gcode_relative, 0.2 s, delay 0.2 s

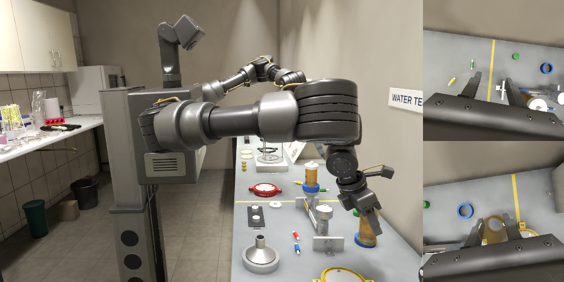R 594 -239 129, 43 3 -90, 7 -100 0, 41. L 587 177 222, 40 -6 -92, -16 -99 0, 52. Base. Camera 234 -935 541, -7 97 -23, 100 6 -6

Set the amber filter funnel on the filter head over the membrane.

T1 G91 G1 X-23.8 Y32.1 Z21.4 A-0.1 B-0.3 C3.8 S35.9
